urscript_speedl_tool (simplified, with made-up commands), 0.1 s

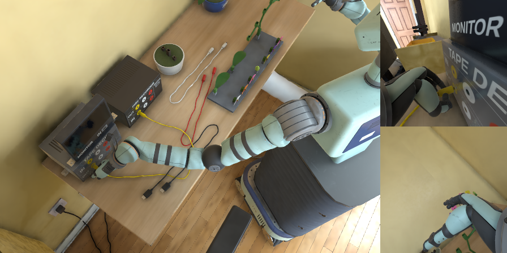R 439 857 990, -92 -12 -37, -35 -19 92, 81, tips 13 -10 103, 18 89 104, 3 90 105. L -351 1156 404, -52 80 30, 49 0 87, 3, tips 12 -26 90, 16 -46 92, 6 -37 53. Base. Camera 1182, 0 89 45, 100 0 0

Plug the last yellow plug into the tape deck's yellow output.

right: speedl(in_tool([0.000, 0.000, 0.000, 0.00, 0.00, 0.00]), a=5)
right: rq_move(0)
right: set_thumb([0.000, 0.000, 0.000])
right: set_index([0.000, 0.000, 0.000])
right: set_middle([0.000, 0.000, 0.000])
left: speedl(in_tool([0.012, 0.003, 0.012, 0.00, 0.00, 0.00]), a=5)
left: rq_move(255)
left: set_thumb([0.000, 0.000, 0.000])
left: set_index([0.000, 0.000, 0.000])
left: set_middle([0.000, 0.000, 0.000])
set_base([0.000, 0.000, 0.00])
